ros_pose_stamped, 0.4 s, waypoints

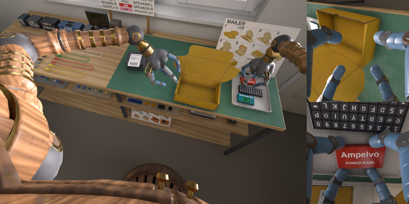R 868 -425 783, 0 0 -100, 66 75 0, 68, tips 0 -45 178, 44 -3 177, -3 43 177, -46 3 178. L 637 68 927, 1 -63 -78, -72 54 -45, 85, tips 0 52 179, 52 0 179, 0 -52 179, -53 0 179. Base. Camera 104 18 1542, 50 14 -86, 26 -97 0
right_pose: {position: {x: 0.8676, y: -0.4247, z: 0.7830}, orientation: {x: 0.354, y: 0.935, z: 0.000, w: 0.001}}
right_gripper: {position: 0.0679}
right_thumb: {thumb_x: 0.0000, thumb_y: -0.0447, thumb_z: 0.1779}
right_index: {index_x: 0.0441, index_y: -0.0032, index_z: 0.1774}
right_middle: {middle_x: -0.0034, middle_y: 0.0429, middle_z: 0.1773}
right_ring: {ring_x: -0.0459, ring_y: 0.0028, ring_z: 0.1777}
left_pose: {position: {x: 0.6373, y: 0.0684, z: 0.9271}, orientation: {x: 0.368, y: -0.868, z: 0.309, w: 0.123}}
left_gripper: {position: 0.0848}
left_thumb: {thumb_x: 0.0000, thumb_y: 0.0524, thumb_z: 0.1786}
left_index: {index_x: 0.0520, index_y: 0.0001, index_z: 0.1789}
left_middle: {middle_x: 0.0000, middle_y: -0.0520, middle_z: 0.1787}
left_ring: {ring_x: -0.0525, ring_y: -0.0001, ring_z: 0.1787}
base: {forward: 0.0000, left: 0.0000, turn_left: 0.000}

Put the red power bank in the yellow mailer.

right_pose: {position: {x: 0.8629, y: -0.4220, z: 0.8143}, orientation: {x: 0.354, y: 0.935, z: 0.001, w: 0.000}}
right_gripper: {position: 0.0530}
right_thumb: {thumb_x: 0.0000, thumb_y: -0.0335, thumb_z: 0.1741}
right_index: {index_x: 0.0282, index_y: 0.0039, index_z: 0.1724}
right_middle: {middle_x: 0.0038, middle_y: 0.0279, middle_z: 0.1725}
right_ring: {ring_x: -0.0268, ring_y: -0.0052, ring_z: 0.1718}
left_pose: {position: {x: 0.6377, y: 0.0685, z: 0.9268}, orientation: {x: 0.368, y: -0.868, z: 0.310, w: 0.123}}
left_gripper: {position: 0.0851}
left_thumb: {thumb_x: 0.0000, thumb_y: 0.0532, thumb_z: 0.1788}
left_index: {index_x: 0.0520, index_y: 0.0001, index_z: 0.1790}
left_middle: {middle_x: 0.0000, middle_y: -0.0517, middle_z: 0.1788}
left_ring: {ring_x: -0.0527, ring_y: 0.0006, ring_z: 0.1787}
base: {forward: 0.0000, left: 0.0001, turn_left: 0.000}
